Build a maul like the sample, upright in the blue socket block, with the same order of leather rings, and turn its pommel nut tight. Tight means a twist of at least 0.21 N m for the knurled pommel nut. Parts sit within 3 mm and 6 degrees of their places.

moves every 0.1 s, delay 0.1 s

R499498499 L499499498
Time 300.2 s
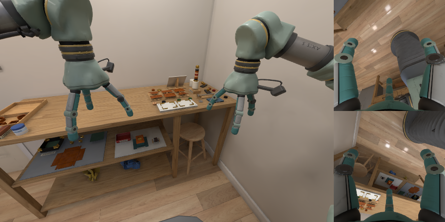C531 R555559342500600500403500475142t500418647i571541647m429541647e611525306 L453549324500600500597500525142t500582647i571459647m429459647e402508279 E486531

R499496499 L499497498
R499490499e498492502 L499491499e501493502
R499482498e499483502 L499482499e501484502
R499472498e499474501 L500472499e501475501
R499466498e498469501 L500466498e503469500
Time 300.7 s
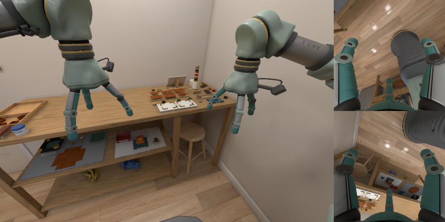C531 R555559342500600500403500475142t500418647i571541647m429541647e610523306 L453549324500600500597500525142t500582647i571459647m429459647e402506279 E486531

R500466498e497469501 L499466498e503469500
R500467499e497470501 L499467498e502471500
R499471499e498473502 L499471498e501474501
R499472499e498474502 L499473499e501475502
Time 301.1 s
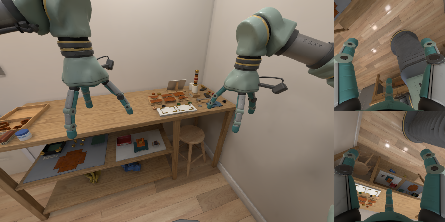C531 R555558342500600500403500475142t500418647i571541647m429541647e610523306 L453547324500600500597500525142t500582647i571459647m429459647e402505278 E486531

R499473498e498474502 L499474499e500475502
R499473498e499474502 L499474499e500475502
R499477498e500476502 L499477498e498477503
R499484498e500483503 L499484498e498484503
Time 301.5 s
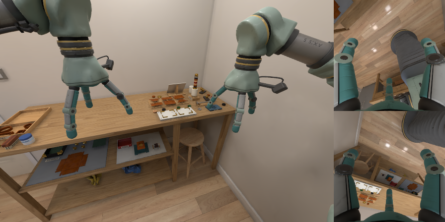C531 R555558342500600500403500475142t500418647i571541647m429541647e610523306 L453547324500600500597500525142t500582647i571459647m429459647e402506278 E486531

hold
hold
hold
hold
